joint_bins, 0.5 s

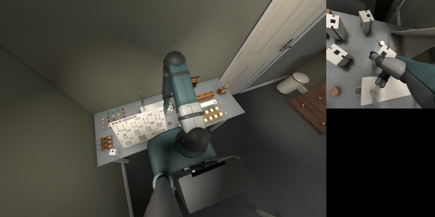R joints 4 65 104 11 -144, 499 -65 112, 46 -39 -80, -61 52 -60, 0, tips 82 72 80, 20 39 113, 5 40 110. Torso joints 875. Base. Head -18 62. Camera 1 153 1028, 45 -14 -88, -31 -95 0

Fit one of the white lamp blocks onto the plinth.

138 111 131 140 189 1 128 128 128 128 128 128 128 128 128 128 128 128 128 128 128
